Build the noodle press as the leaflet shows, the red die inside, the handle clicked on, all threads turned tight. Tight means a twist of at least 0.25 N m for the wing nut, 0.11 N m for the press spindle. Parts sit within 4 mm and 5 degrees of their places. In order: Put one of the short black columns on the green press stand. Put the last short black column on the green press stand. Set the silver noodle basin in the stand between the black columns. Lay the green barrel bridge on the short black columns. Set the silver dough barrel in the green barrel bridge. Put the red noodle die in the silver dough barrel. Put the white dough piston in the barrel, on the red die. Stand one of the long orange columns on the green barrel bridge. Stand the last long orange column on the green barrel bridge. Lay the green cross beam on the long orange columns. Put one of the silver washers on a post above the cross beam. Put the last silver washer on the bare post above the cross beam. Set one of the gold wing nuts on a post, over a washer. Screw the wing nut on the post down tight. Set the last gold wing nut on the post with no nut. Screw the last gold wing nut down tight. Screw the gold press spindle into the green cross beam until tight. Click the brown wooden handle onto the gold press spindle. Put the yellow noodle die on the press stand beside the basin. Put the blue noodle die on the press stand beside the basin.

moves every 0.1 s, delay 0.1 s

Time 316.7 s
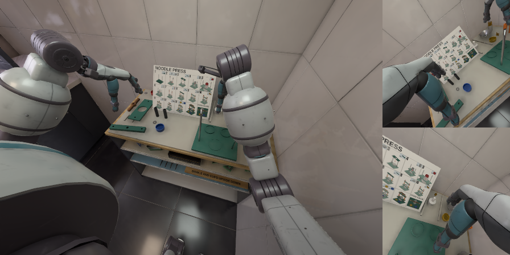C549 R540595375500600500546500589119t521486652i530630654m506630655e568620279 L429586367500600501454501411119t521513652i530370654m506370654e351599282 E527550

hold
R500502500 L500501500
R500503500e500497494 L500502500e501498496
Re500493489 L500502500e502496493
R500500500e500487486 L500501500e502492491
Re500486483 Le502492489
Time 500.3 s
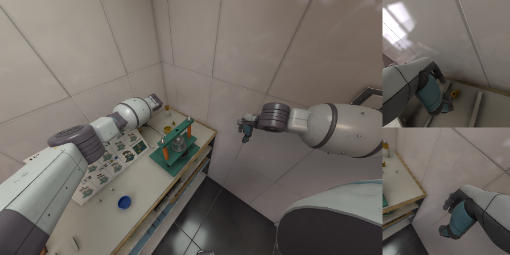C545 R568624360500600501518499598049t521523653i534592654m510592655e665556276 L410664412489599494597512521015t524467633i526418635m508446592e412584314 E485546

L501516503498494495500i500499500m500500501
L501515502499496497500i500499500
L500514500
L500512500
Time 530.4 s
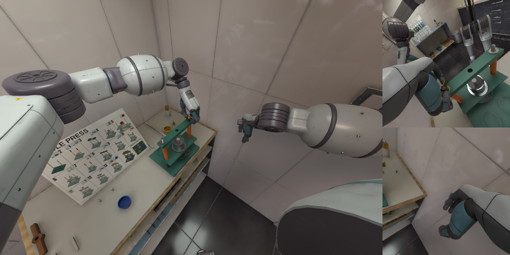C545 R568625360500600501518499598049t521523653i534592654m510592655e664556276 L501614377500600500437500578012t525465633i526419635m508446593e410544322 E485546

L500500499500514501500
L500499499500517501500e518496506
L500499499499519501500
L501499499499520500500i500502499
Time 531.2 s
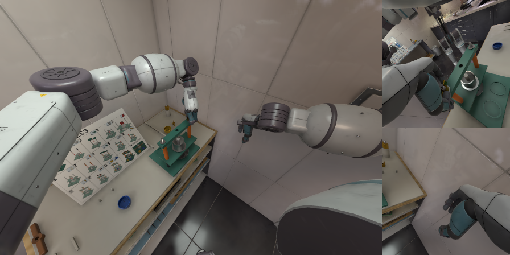C545 R568625360500600501518499598049t521523653i534592654m510592655e665556276 L501614376500600500478500598013t526465634i526418636m508446593e423543326 E485546

L500499499500506501500
hold
Lt494496499i500504498
Li501504498
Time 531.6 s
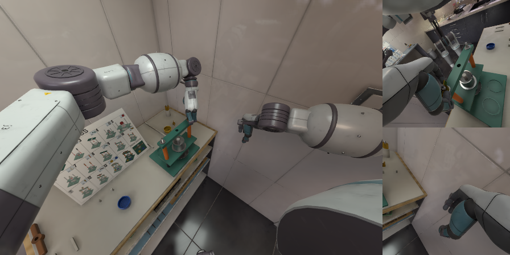C545 R568624360500600501518499598049t521523653i534592654m510592655e665556276 L501614376500600500482500598013t526465634i526418636m508446593e424543326 E485546

L500499499500502500500
L500499499500505500500t494496498
L500499499500510500500i501504497
L501499499500515500500t494496498i501505497
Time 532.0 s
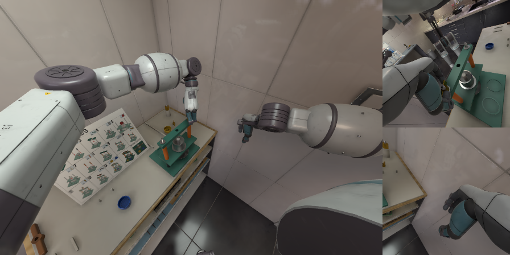C545 R568624360500600501518499598049t521523653i534592654m510592655e665556276 L501614376500600500487500599012t525465634i526418636m508446593e425543326 E485546

L501499498500518500500e514495503
L501498498499520501500t495498498i500504498
L500498498500521501500t498497498i501504498m500500498
L501499498500522501500t498494497i501507497m500501496
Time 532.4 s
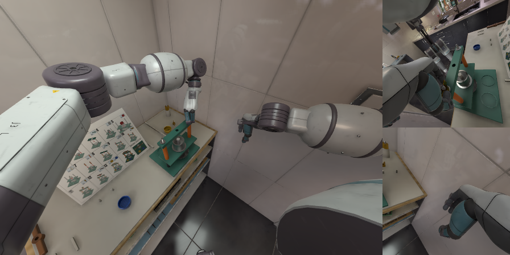C545 R568625360500600501518499598049t521523653i534592654m510592655e664556276 L501614376500600500511500599013t528465633i525417636m508446593e430542327 E485546

L500498499500521501500t497492497i502509496e511493502
L499498499499517501500m500500496
L499498499500512501500m500500496
L499498499500508500500m500500496
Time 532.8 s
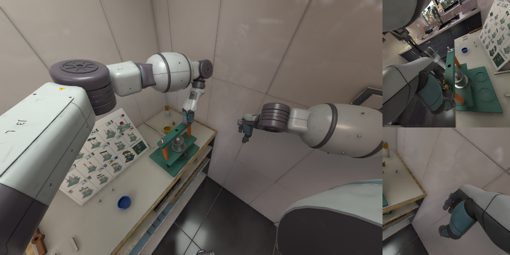C545 R568624360500600501518499598049t521523653i534592654m510592655e664556276 L501614375500600500531500595013t532465633i525417636m508446588e433541328 E485546

Lt493492497m500500496
Lm500500496
Lm501500496
L498499500500502501500
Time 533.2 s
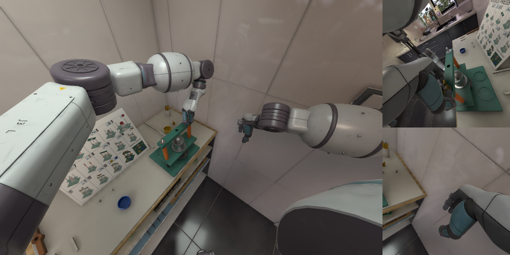C545 R568624360500600501518499598049t521523653i534592654m510592655e664556276 L501614375500600500533500595012t533464633i525417636m509446582e433541328 E485546

L498499500500499501500m500499497
L498498500500497500500
L498498500500495500500
L499496500500494500500m500499499
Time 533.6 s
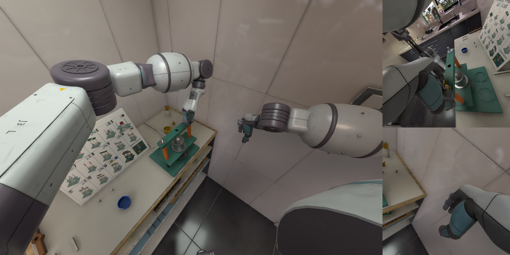C545 R568624360500600501518499598049t521523653i534592654m510592655e664556276 L501614375500600500526500596012t531464633i526418636m509445580e432541328 E485546

L499487499501495500500e496491499
L499478499501498500500e497484499
L500472499t495494497i501507497e500475499
L499476499500501500500t495497499e503474499
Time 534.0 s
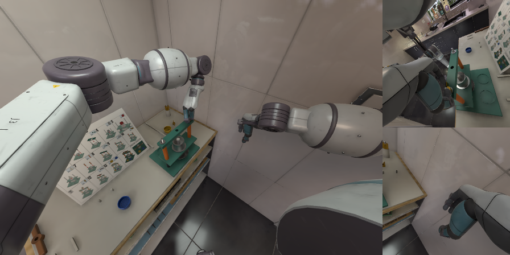C545 R568624360500600501518499598049t521523653i534592654m510592655e664556276 L501607375500600501521499598004t526458631i527424633m509444579e431536328 E485546

L499487500t498506502i499496502m500501514e502483500
Le501493500
hold
hold
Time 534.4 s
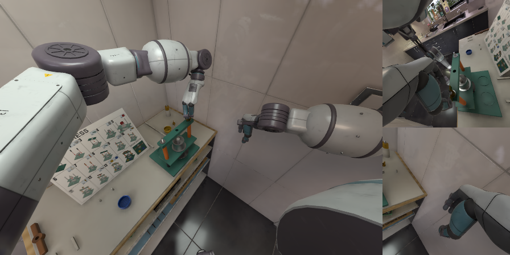C545 R568625360500600500518500598049t521523653i534592654m510592655e664557276 L501605375500600500522500598010t524464633i526420635m509446592e431532328 E485546

hold
hold
hold
hold
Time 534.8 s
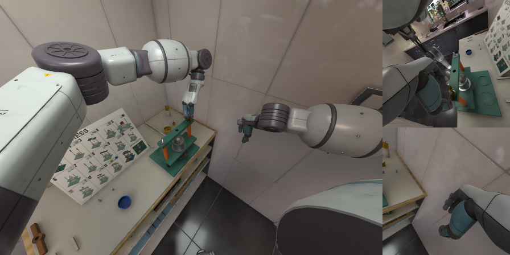C545 R568625360500600501518499598049t521523653i534592654m510592655e664557277 L501604376500600500522500598011t524464633i526420635m509445593e431532328 E485546

L500500500
hold
hold
hold
hold
